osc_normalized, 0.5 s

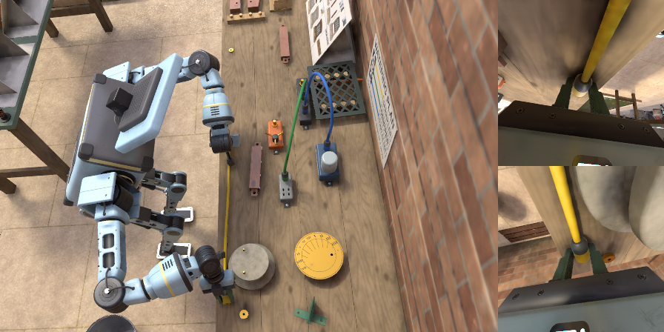R 443 -564 17, 15 -40 -90, 99 11 12, 30. L 449 90 16, 1 59 -81, -100 1 0, 30. Base. Camera 692 -887 1529, -9 49 -87, 99 -2 -11

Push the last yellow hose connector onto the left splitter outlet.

[-0.016, 0.009, 0.034, -0.003, 0.003, -0.007, 1.00, 0.005, 0.010, 0.031, -0.005, -0.016, -0.002, 1.00, 0.001, 0.000, 0.002]
